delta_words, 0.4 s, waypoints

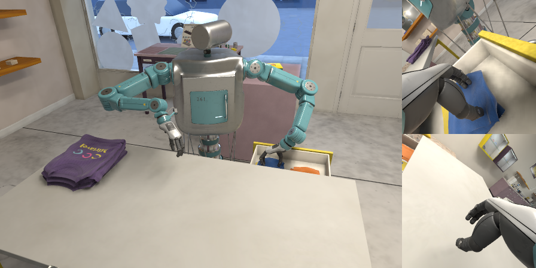R -140 696 1121, 3 100 -4, 54 -5 -84, 49, tips 15 15 124, 22 79 125, 5 79 125. L 342 894 1279, -1 100 0, 96 1 -29, 62, tips 15 -8 124, 21 -85 126, 4 -85 126. Base. Camera 1618, -2 48 88, 100 4 0

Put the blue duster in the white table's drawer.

R right 0 open 1t500501500i500500500m500500500 L right 1 down 3 away 1 open 1t500500500i500500500m500500500 B500500500
